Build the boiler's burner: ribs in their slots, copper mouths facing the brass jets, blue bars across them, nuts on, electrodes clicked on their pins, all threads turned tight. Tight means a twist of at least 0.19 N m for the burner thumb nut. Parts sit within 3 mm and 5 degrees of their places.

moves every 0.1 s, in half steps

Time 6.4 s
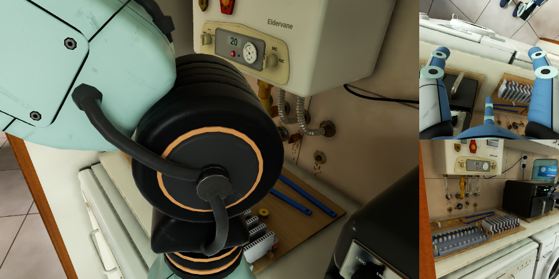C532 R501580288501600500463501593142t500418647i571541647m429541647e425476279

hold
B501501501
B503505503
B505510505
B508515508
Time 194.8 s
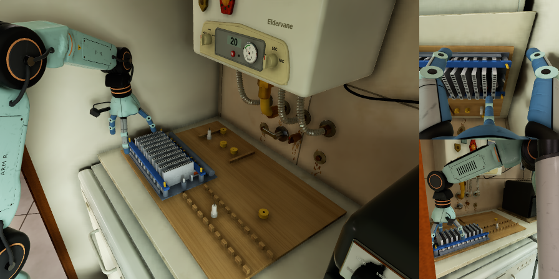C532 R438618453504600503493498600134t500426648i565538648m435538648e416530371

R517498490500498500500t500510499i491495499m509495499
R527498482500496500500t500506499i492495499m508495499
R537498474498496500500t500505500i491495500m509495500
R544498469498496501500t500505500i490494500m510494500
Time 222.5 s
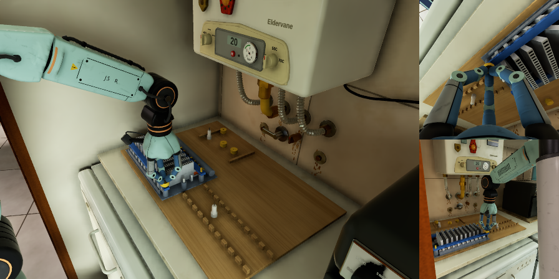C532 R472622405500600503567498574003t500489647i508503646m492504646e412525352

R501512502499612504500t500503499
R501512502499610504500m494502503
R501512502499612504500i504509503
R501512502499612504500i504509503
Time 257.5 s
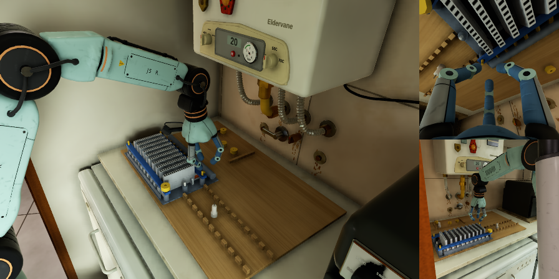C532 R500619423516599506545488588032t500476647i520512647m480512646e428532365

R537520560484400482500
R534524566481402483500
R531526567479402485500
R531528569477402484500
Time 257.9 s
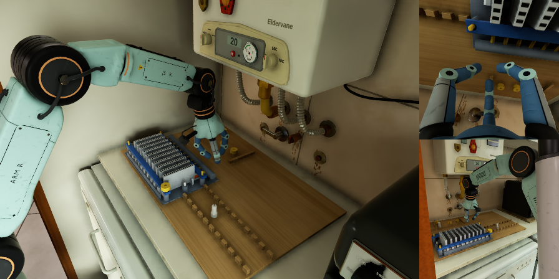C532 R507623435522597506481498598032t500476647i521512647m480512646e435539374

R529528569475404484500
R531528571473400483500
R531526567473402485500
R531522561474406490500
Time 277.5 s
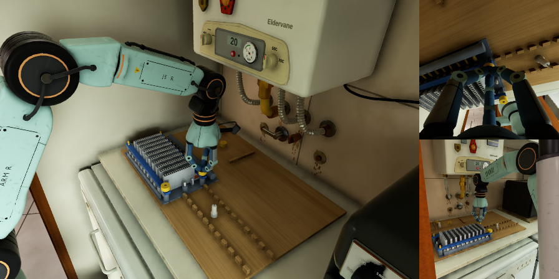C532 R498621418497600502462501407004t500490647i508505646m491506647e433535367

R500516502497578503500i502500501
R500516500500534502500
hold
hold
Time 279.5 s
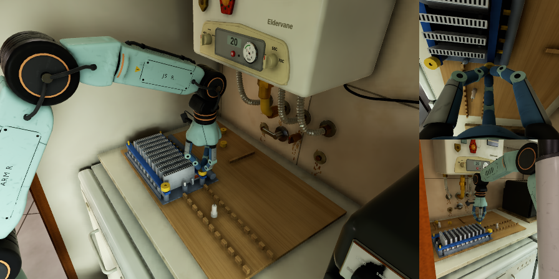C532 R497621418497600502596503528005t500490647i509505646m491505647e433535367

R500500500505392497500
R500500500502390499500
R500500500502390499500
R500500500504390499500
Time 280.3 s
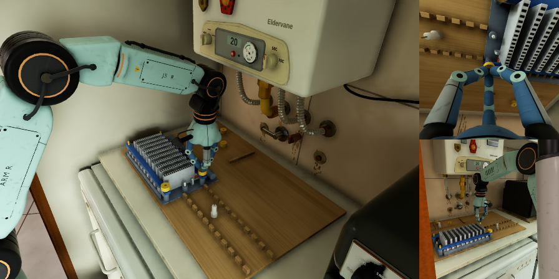C532 R498620418497600502476497597005t500490647i509505646m491505647e433535367

R500500500503390497500
R500500500505390497500
R500500500504390499500
R500500500504392499500
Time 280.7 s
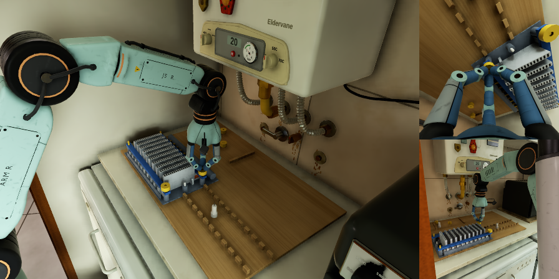C532 R498621418497600502408496539005t500490647i509505646m491505647e433535367

R500500500505392497500
R500502500505398497500
R500512500502436499500
R500522500500484500500
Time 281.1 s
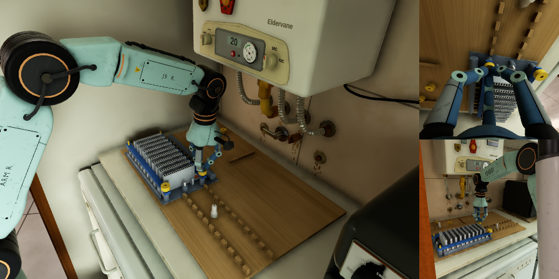C532 R498622418497600502404498473005t500490646i509505646m491505647e433535367

R498518500498542501500
R498518500495588503500
R498516500495608503500t500499501i500500501
R498516500495612505500
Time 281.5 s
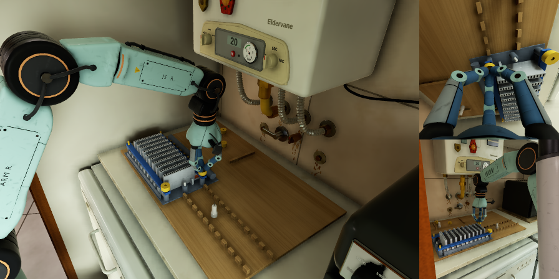C532 R498622418498600502401498513004t500490646i509505646m491505647e433535367

R498516500495612505500
R498518500495612505500t500498501m500501500
R498518500497612503500
R498516500497612503500i500501500
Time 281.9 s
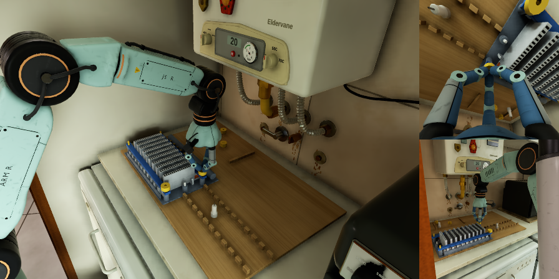C532 R498622418498600502450497587004t500490646i509505647m491505646e433535367

R500516502495612505500
R500516502495614505500m500500501
R498516501497612503500i500502501m499500501
R498516501497614503500t500497502
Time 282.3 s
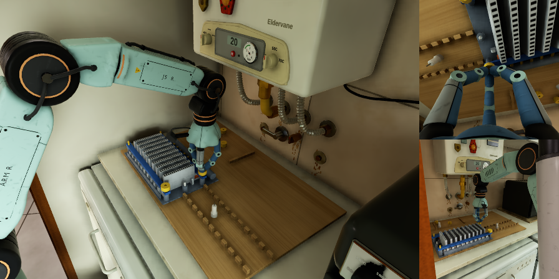C532 R498622418498600502529499596004t500490646i509504646m492505646e433535367

R498516501497614505500
R500516502495612505500
R500516502495612503500i501503501
R500516502497612503500m498501502
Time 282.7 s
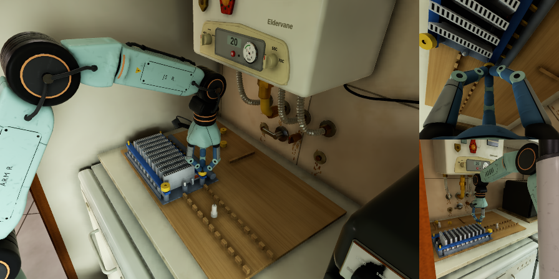C532 R498622418497600501585502552004t500490646i509504646m492505646e433535367

R500516502497612503500
R500516502495614503500
R500516502495612503500i501504502
R500516502495612503500
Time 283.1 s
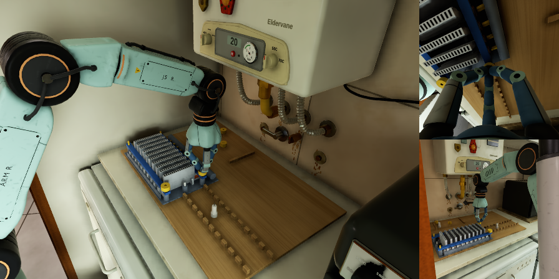C532 R498622418497600502593503464004t500489647i509504646m492505646e433535367

R500516502495612503500i501505502m497502502
R500516502495610503500
R502516500495612503500
R502516500496614501500i502505502
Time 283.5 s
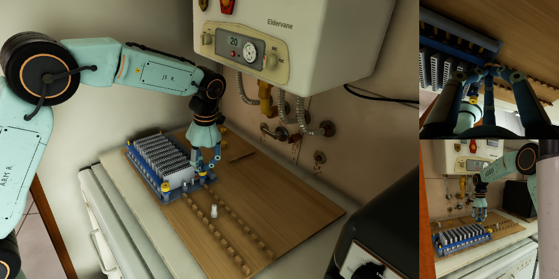C532 R497622418497600502547503412004t500490647i508504646m491505646e433535367

R500516500496612501500i502506502
R500516500495612503500i503506502
R502516500495612503500t500497502
R500516498495606503500
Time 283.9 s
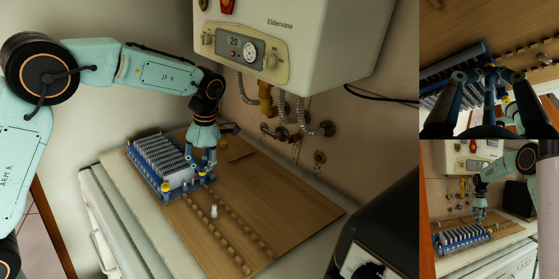C532 R498622418498600502458501409004t500491646i508505646m491505647e433535367

R500516498497568503500
Rt500496502i504505503
R500516498498506501500t500495502i504504503m498501502
hold
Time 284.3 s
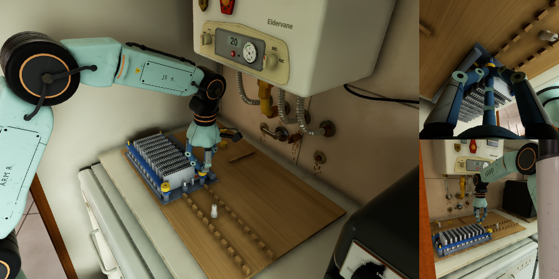C532 R498622418497600502433500426004t500491646i508506646m491506647e433535367

hold
R500504498i505504503
R500496498500494500500
R500494500502456500500t500496502m498502501
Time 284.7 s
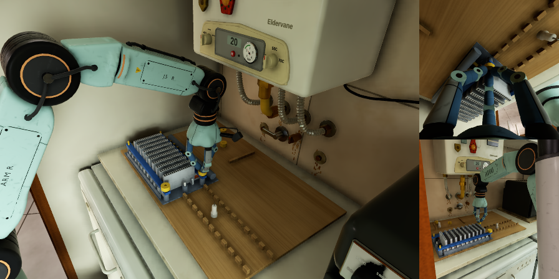C532 R498621418497600502434500425009t500487648i509508648m490506648e433535367

R498496500502414499500t500502499m500500499
R500500500505396497500i499498499m501499499
R500500500504392499500i497496498m502499499
R500500500502392499500t500502499
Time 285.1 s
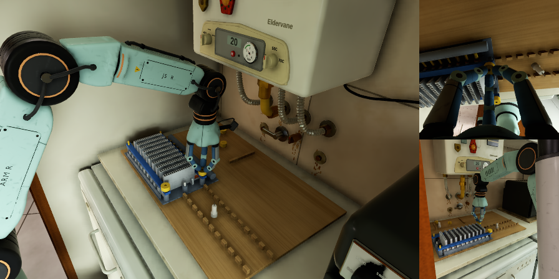C532 R497621418497600502500502400008t500488647i511507648m490506647e433535367

R500500500505390497500
R500500500505392497500i499499499
R500500500504390499500
R500500500504388499500
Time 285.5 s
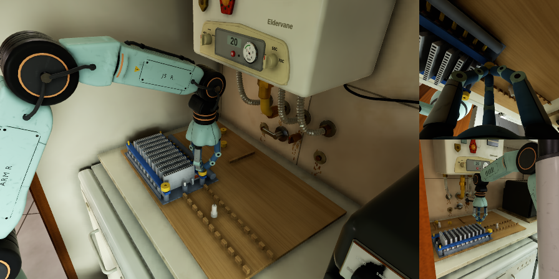C532 R497621418497600502573503432005t500490647i509505647m491505647e433535367

R500500500504390499500
R500500500505392497500
R500502500503392497500
R500500500502390499500
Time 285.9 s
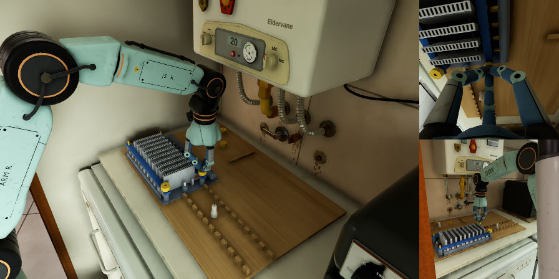C532 R498621418497600502600503496005t500490646i509505646m491505647e432535367

R500500500504390499500
R502500500504392499500
R500500500505390497500
R500500500505390497500
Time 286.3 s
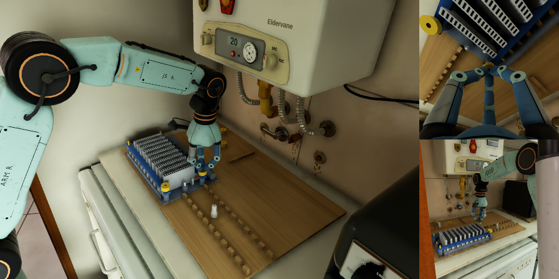C532 R498621418497600502563500578005t500490646i509505646m491505647e433535367

R500500500502390499500
R500500500502390499500
R500502500504390499500
R500500500505390497500
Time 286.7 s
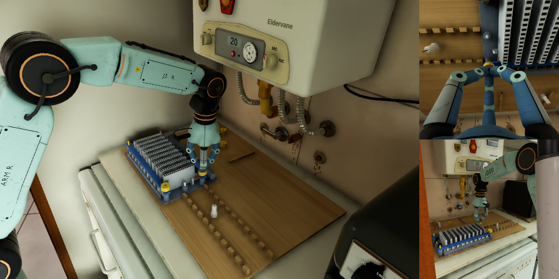C532 R498621418497600502485498599005t500490646i509505646m491505647e433535367

R500500500505392497500
R500500500505390497500
R500500500502390499500
R500500500502392499500
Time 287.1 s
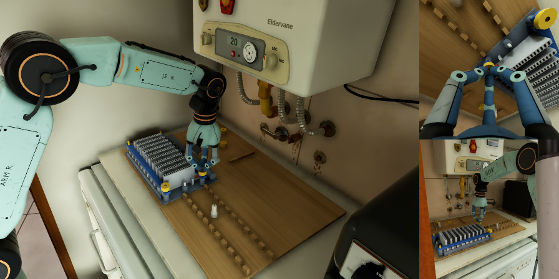C532 R498621418497600502418496557005t500490646i509505646m491505647e433535367

R500500500505392497500
R500500500505390497500
R500502500504398499500
R500512500502436499500
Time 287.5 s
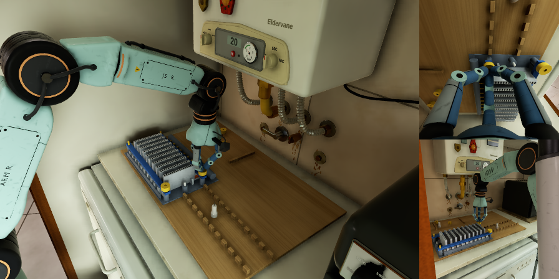C532 R498621418497600502402497480005t500490646i509505646m491505647e433535367

R500520500500486500500
R498518500498542501500
R500518500495586503500
R498516500495608503500
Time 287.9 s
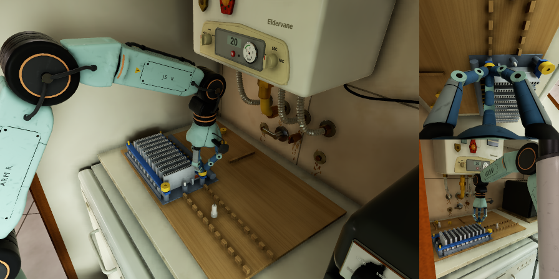C532 R498622418498600502400498493005t500490646i509505646m491506647e433535367

R498516500495612503500t500499501m499499500
R498516500495612503500
R498516500495610505500
R498516500497612505500
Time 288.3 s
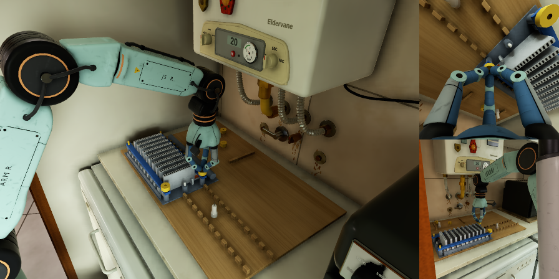C532 R498622418498600502433497574005t500490646i509505646m491506646e433535367

R500516500497614505500i499501501
R500516502495612503500t500498502
R500516502495612503500m498498501
R500516502497614503500
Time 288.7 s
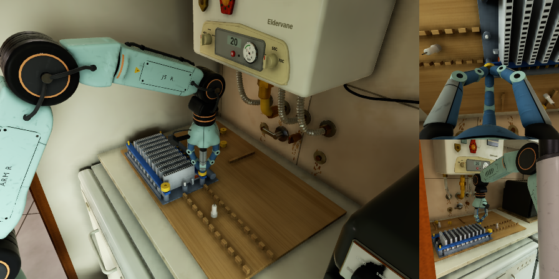C532 R498622418498600502510499600005t500490646i509505647m491506646e433535367

R500516502497612503500
R500516502497612503500
R500516500497612503500m498498501
R500516500497612503500t500498501i500502500
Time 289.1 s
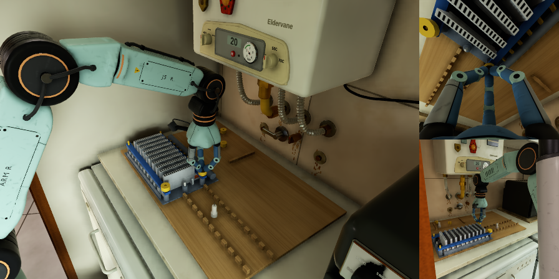C532 R498622418498600502580501561004t500490647i509504647m491505646e433535367

R500516500495612503500
R500516500495612503500i500503500
R500516502497612503500
R500516502497614503500m497499501
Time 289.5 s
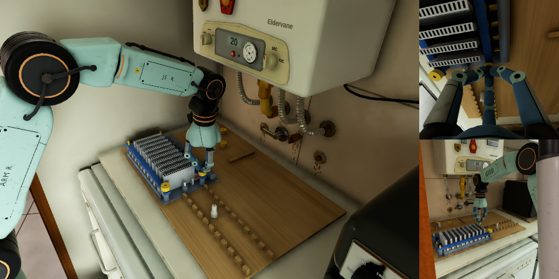C532 R498622418497600502599503483004t500489647i508505646m492505646e433535367

R500516502495612503500i501502501
R500516502495610503500
R500516500495610503500
R502516500495612503500m497499502
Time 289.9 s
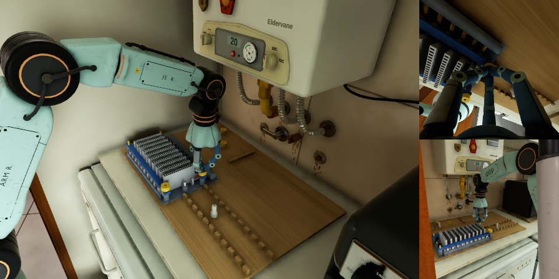C532 R497622418497600502563503422004t500489647i508506646m491505646e433535367

R502516500495612503500i502502502
R500516500495612503500i503501502m497500502
R500516500495614503500
R500516500495612503500
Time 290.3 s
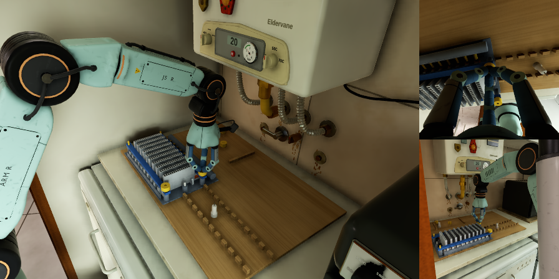C532 R497622418497600502477502403004t500490647i508506646m491505647e433535367

R500516500495606503500m496500501
R500516500495568503500i504501502
Rt500498501
R500516500498506501500
